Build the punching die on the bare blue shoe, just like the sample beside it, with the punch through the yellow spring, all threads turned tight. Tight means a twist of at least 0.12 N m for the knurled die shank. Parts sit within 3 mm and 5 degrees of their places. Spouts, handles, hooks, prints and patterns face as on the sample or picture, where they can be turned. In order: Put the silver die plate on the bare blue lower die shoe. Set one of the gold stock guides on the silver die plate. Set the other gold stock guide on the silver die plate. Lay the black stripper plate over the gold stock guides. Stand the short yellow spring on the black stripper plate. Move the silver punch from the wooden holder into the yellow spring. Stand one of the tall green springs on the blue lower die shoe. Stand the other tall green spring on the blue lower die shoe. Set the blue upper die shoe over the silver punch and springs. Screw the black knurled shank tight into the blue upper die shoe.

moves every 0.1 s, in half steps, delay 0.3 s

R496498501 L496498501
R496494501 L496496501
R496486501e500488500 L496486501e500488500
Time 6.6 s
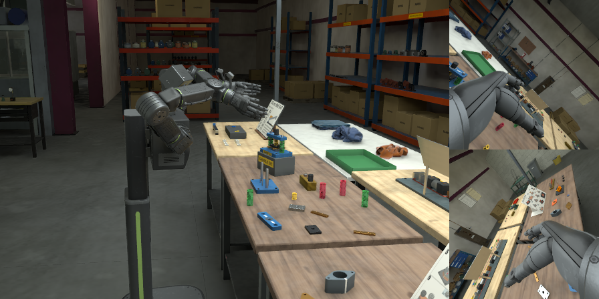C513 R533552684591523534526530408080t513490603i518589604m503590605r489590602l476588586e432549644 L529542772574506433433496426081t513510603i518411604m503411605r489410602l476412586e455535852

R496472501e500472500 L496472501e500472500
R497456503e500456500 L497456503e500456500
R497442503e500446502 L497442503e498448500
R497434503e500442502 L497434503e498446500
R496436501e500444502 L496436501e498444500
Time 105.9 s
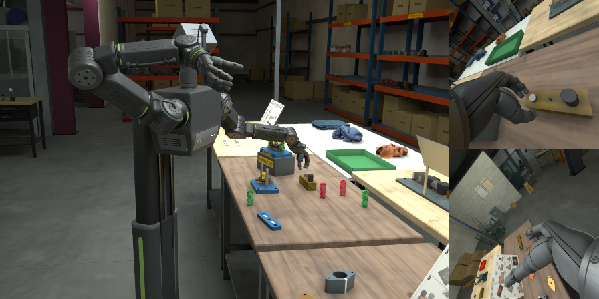C513 R503512546594524475468530410080t513490603i518589604m503590605r489590602l476588586e397510570 L600649805501600498429499430035t513484604i520437606m505437605r492466555l482468550e509589773

hold
hold
hold
hold
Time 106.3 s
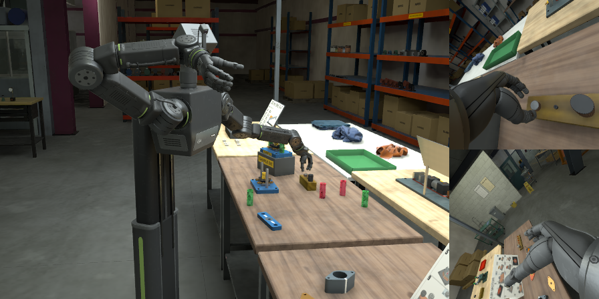C513 R503512546594524475468530410080t513490603i518589604m503590605r489590602l476588586e397510570 L603652809500600500426500432035t513484604i520437606m505437605r492466555l482468550e517589769

hold
hold
L497498497
hold
L497498497
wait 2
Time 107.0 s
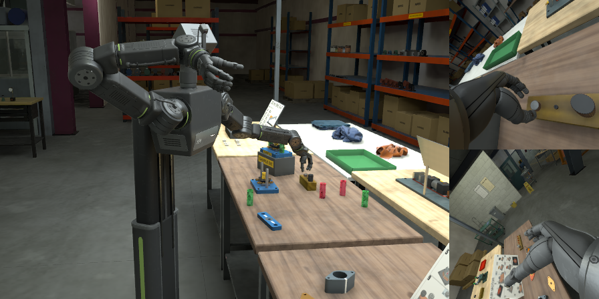C513 R503512546594524475468530410080t513490603i518589604m503590605r489590602l476588586e397510570 L603652809500600500426500432035t513484604i520437606m505437605r492466555l482468550e517589769

L498506498
L500514498
L500524498
L500530498
L498530498
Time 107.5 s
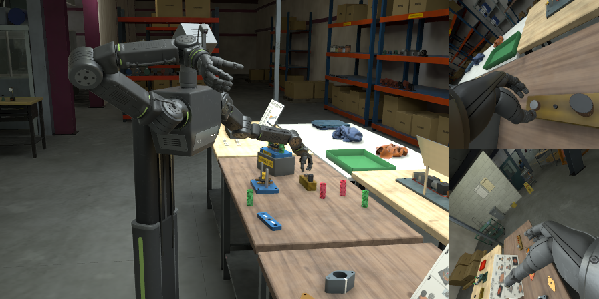C513 R503512546594524475468530410080t513490603i518589604m503590605r489590602l476588586e397510570 L603652808500600500426500432035t513484604i520437606m505437605r492466555l482468550e517589769

L497524497
L498514498
hold
Lm501500500
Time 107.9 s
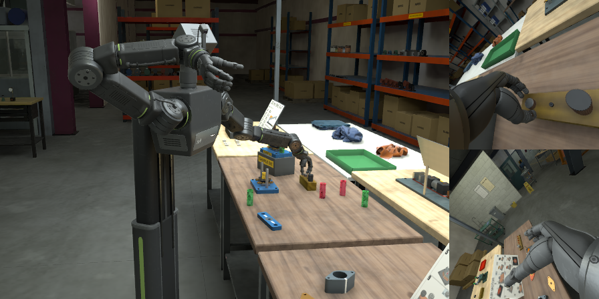C513 R503512546594524475468530410080t513490603i518589604m503590605r489590602l476588586e397510570 L603657808500600500426500432035t513484604i520437606m505437605r492466555l482468550e519591767

hold
hold
Lt500495500i500505500m500505500
hold
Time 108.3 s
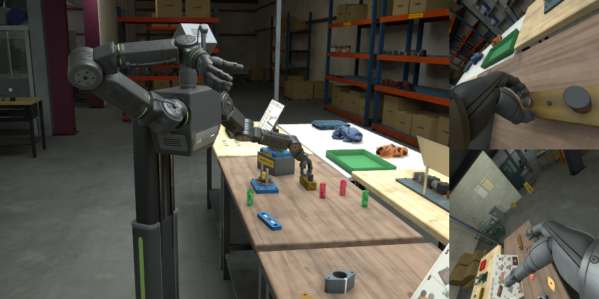C513 R503512545594524475468530410080t513490603i518589604m503590605r489590602l476588586e397510570 L603659808500600500426500432035t513484604i520437605m505437605r492466555l482468550e520592766

Li500506500m500505500
Lt500496500i500500499m500505500
Lt500496500m500505500
Lt500496500i500498500m500505500
Lt500495500m500505500
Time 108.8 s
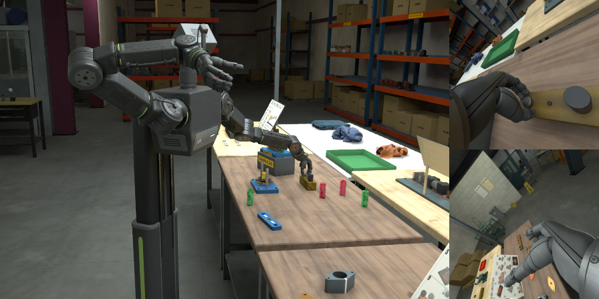C513 R503512546594523475468530410080t513490603i518589604m503590605r489590602l476588586e397510570 L603659808500600500426500432027t513480605i520440606m505442605r492466555l482468550e519592766

Lt500495500m500501500
Lt500495500
Lt500498499i500501500m500502499
Lt501490497i500506499m499507498r500500499
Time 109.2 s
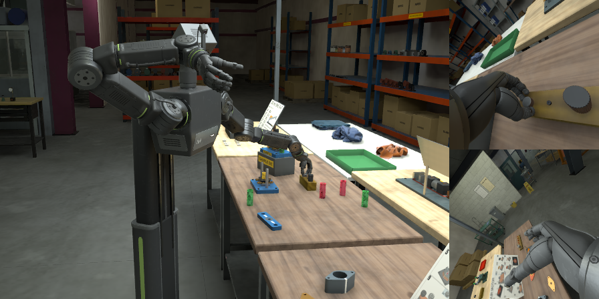C513 R503512545594523475468530410080t513490603i518589604m503590605r489590602l476588586e397510570 L603659808500600500426500432022t513477605i520438605m506446606r492466555l482468550e519592766

Lt502482494i499510498m499511496r500500497l500500498
Lt502477491i499511497m499513494l501500498
Lt501479492m500513494
L498496498t501479492m500514494r500500498l501499498
L498486498r500500498
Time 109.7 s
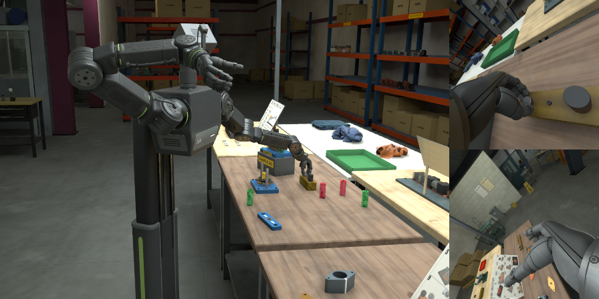C513 R503512546594524475468530410080t513490603i518589604m503590605r489590602l476588586e397510570 L603659808500600500426500432015t514473604i520444605m505447605r492466554l482468549e519592766

L500470498r500500498l500500498
L500450500t500479491m499515493r500500498l500500498
L500434498500502500500
L501424494500506500500i499506498r500500498l500499498
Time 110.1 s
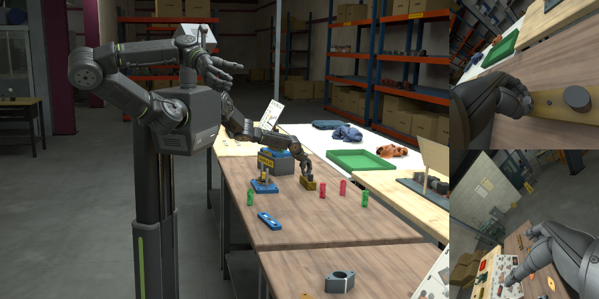C513 R503512546594524475468530410080t513490603i518589604m503590605r489590602l476588586e397510570 L603659808500600500426500432014t514472604i520446604m506447606r492466552l483467546e519592766

L502420483500512500500
L508418472500520500500
L512420462500528500500t500480492r500499499l500499499
L515422458500532500500
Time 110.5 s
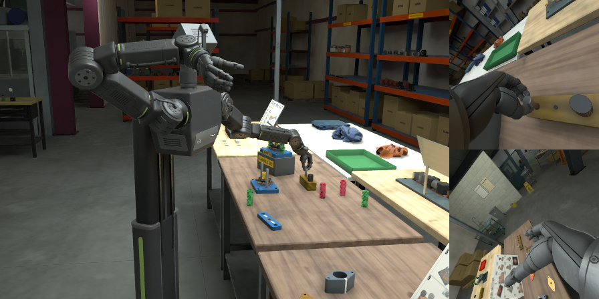C513 R503512546594524475468530410080t513490603i518589604m503590605r489590602l476588586e398510570 L603650808500600500426500433013t514472604i520445604m506447606r492466549l482467544e516588770

L512432460500530500500
L509446469500524498500
L504464481498516500500t499480492r500499499e496480509
L502480489
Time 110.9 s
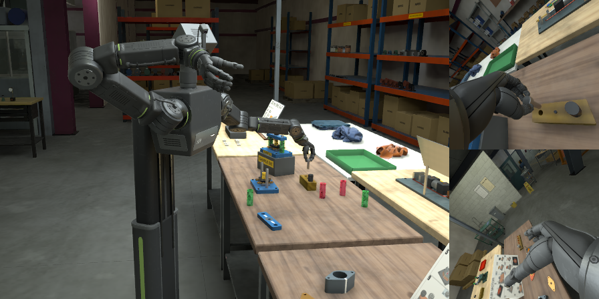C513 R503512546594523475468530410080t513490603i518589604m503590605r489590602l476588586e397510570 L605636803500600501417500444013t514472604i520445604m506447606r492466548l482465543e513583775

L499490496500504500500
hold
hold
hold
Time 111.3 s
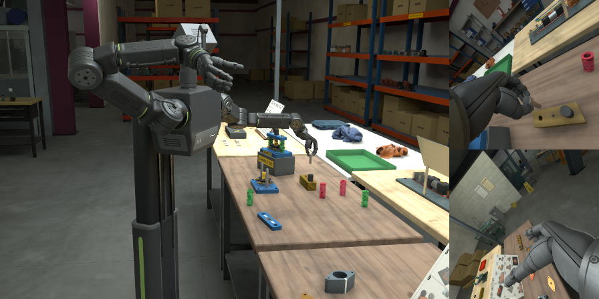C513 R503512546594524475468530410080t513490603i518589604m503590605r489590602l476588586e397510570 L607629799500600500411500454013t514472604i520445604m506447606r492465547l482465543e512579776

B497498500
B489494500
B478487500
B466480500
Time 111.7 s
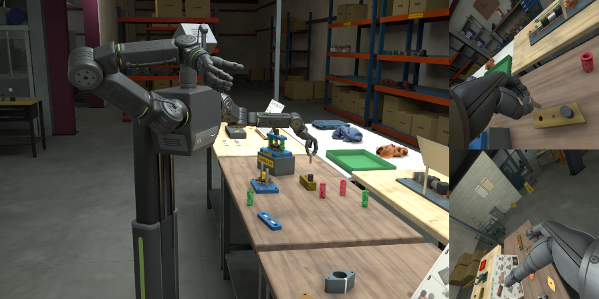C513 R503512546594524475468530410080t513490603i518589604m503590605r489590602l476588586e397510570 L607629799500600501411500454013t514472604i520445604m506447606r492465547l482465543e512579776

L485490497500500498500 B457474500
B449470499
B445468499
B443467499
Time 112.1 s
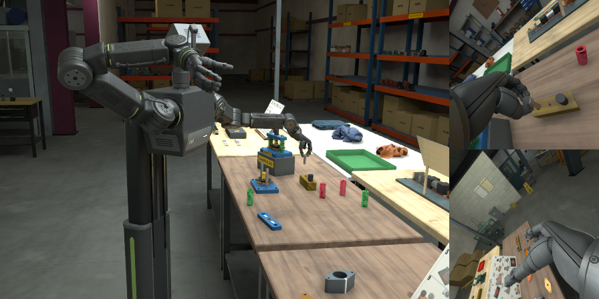C513 R493512544594524475468530410080t513490603i518589604m503590605r489590602l476588586e388511568 L596630797500600500411500454013t514472604i520445604m506447606r492465547l482465543e502579775

B446468500
Lt498480492r499499500 B450470500
B457474500
B466480500
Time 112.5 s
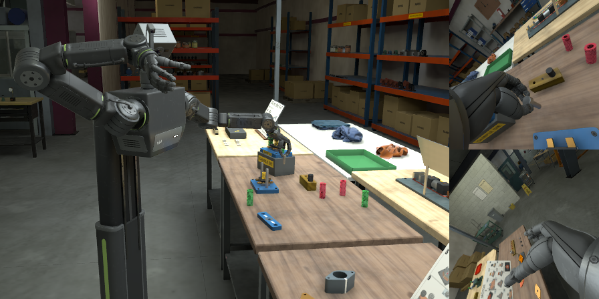C513 R464512541594523474468530410080t513490603i518589604m503590605r489590602l476588586e363510565 L569629793500600500411500455013t513472604i520445604m506447606r492465547l482465543e477579772

L504502499 B477487500
B489494500
hold
hold
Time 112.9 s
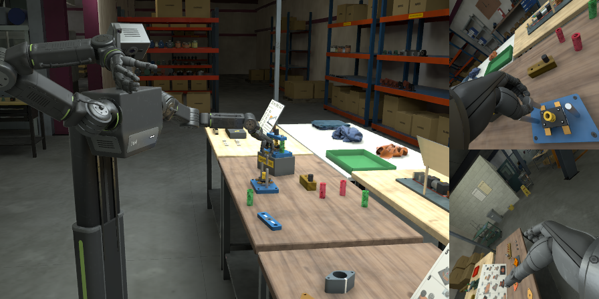C513 R444512538594523474468530410080t513490603i518589604m503590605r489590602l476588586e342510562 L549628791501600500411501454013t512472604i520446604m506447606r491464547l482465543e456579769

hold
hold
hold
hold
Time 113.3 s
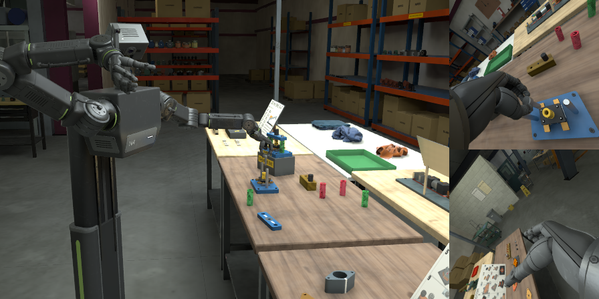C513 R445512538594524475468530410080t513490603i518589604m503590605r489590602l476588586e339510562 L549629791500600500411500454013t512472604i520446604m506447606r491464547l482465543e453579769

hold
hold
hold
hold
